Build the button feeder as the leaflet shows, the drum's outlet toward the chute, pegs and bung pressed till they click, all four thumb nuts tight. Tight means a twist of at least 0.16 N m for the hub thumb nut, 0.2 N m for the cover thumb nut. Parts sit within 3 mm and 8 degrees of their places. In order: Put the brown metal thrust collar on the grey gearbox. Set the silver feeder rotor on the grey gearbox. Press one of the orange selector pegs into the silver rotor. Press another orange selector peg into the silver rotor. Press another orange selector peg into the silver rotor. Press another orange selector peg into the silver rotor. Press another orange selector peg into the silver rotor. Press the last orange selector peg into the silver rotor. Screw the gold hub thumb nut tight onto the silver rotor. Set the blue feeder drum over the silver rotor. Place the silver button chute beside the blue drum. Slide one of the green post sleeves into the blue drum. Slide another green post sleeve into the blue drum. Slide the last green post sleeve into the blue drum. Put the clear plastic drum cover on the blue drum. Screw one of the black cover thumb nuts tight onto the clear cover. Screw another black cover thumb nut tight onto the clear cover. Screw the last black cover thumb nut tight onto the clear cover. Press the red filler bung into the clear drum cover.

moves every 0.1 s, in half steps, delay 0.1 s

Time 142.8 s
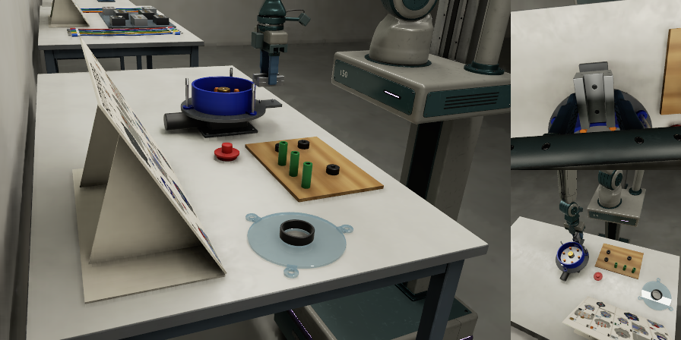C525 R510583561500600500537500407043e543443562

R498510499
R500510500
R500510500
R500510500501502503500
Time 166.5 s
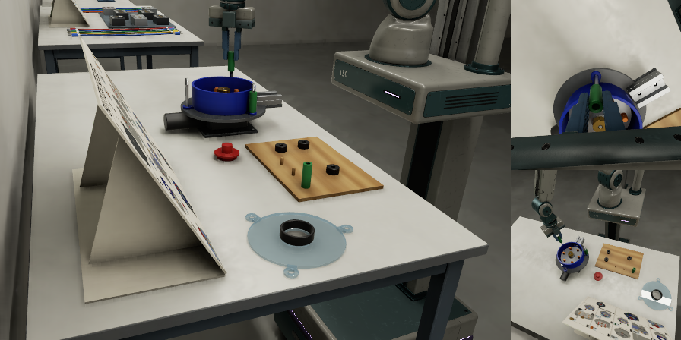C525 R485572573500600500599500485017e540445569

R500512500
R500512500
R500512500
R500510500
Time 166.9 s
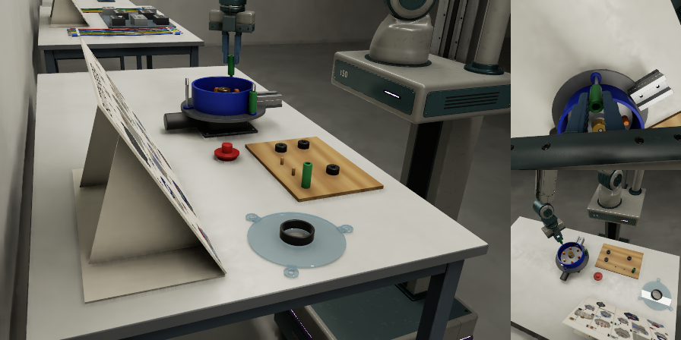C525 R485575573500600500599500485017e538446569

R500510500
R501512498
R501512498
R500512500
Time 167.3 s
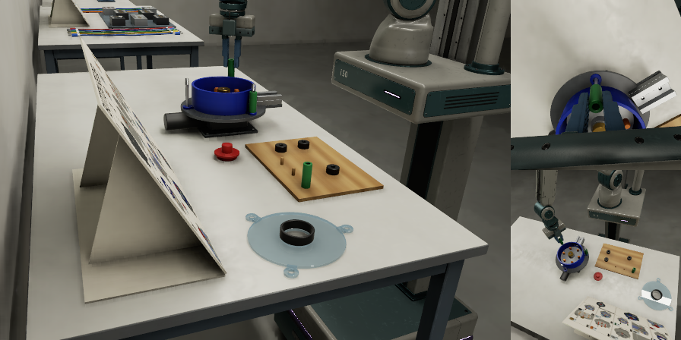C525 R485577573500600500599500484017e536447569

R500512500
R500512500
R500510500
R500510500
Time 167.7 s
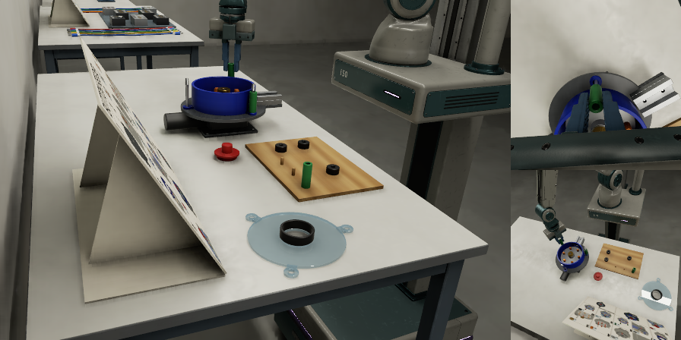C525 R485580573500600500599500485017e535449569

R500510500
R500512500
R500512500
R500512500
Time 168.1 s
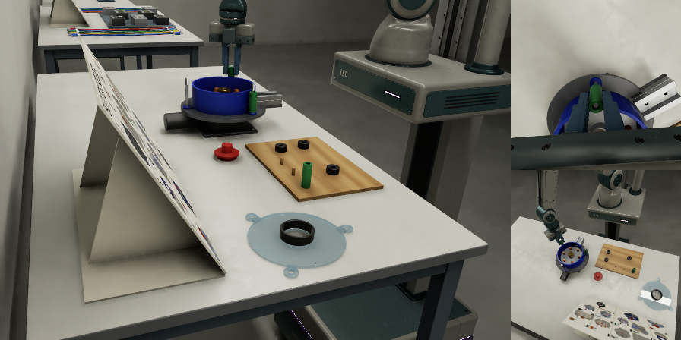C525 R485582573500600500599500485017e533450569

R500510500
R500510500
R500512500
R500512500
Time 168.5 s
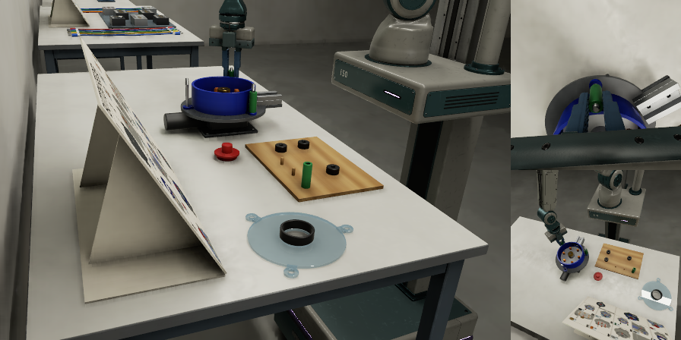C525 R485585573500600500599500485017e531451570

R500510500
R501510498
R501508498
R500506500
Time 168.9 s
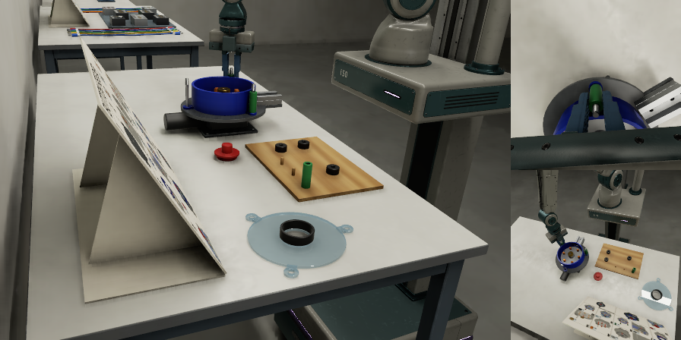C525 R485587573500600500599500484017e530453570

R500504500
hold
hold
R498502499500500500510
hold
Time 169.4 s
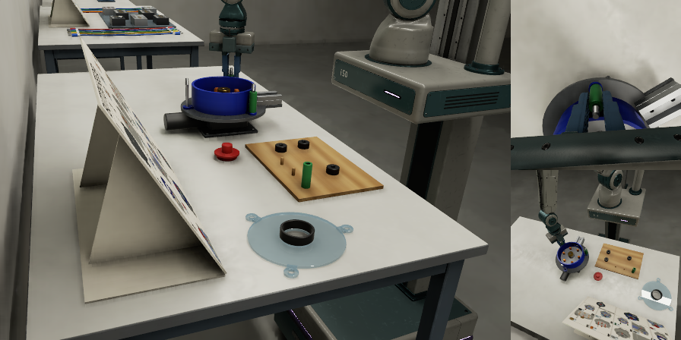C525 R485587573500600500599500484019e529453570

hold
hold
hold
hold
R502478501
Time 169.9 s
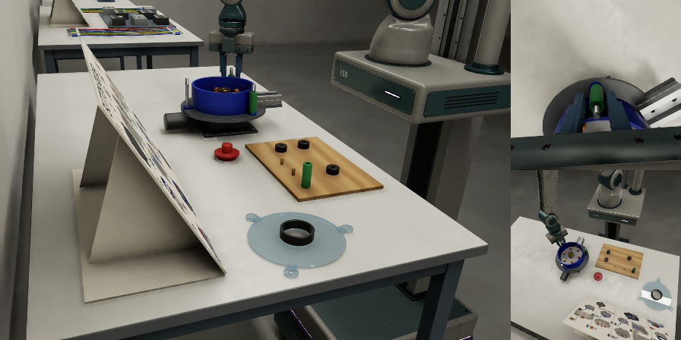C525 R485587573500600500599500485027e529453570

R503454499
R505436487500504500500
R510432472500508500500
R519440445500514500500
